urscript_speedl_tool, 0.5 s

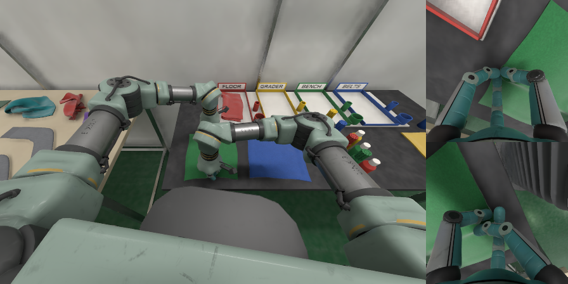R -12 550 247, 0 100 -8, -86 -4 -51, 31, tips 0 -18 140, -25 -21 120, 19 -6 132. L -15 546 488, 0 100 9, 87 5 -49, 1, tips 0 16 143, 5 1 144, -5 -2 145. Base. Head 8 52. Camera 1381, 0 79 61, 100 0 0

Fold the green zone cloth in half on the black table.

speedl(in_tool([-0.005, -0.001, 0.001, 0.00, 0.00, 0.00]), a=5) # right
rq_move(213) # right
set_thumb([0.000, 0.022, -0.003]) # right
set_index([0.003, 0.002, 0.003]) # right
set_middle([-0.002, 0.001, 0.005]) # right
speedl(in_tool([-0.005, 0.003, 0.000, 0.00, 0.00, 0.00]), a=5) # left
rq_move(218) # left
set_thumb([0.000, -0.006, -0.003]) # left
set_index([-0.006, 0.003, -0.006]) # left
set_middle([0.006, 0.004, -0.007]) # left
set_base([0.000, 0.000, 0.002])
set_head([0.00, 0.00])
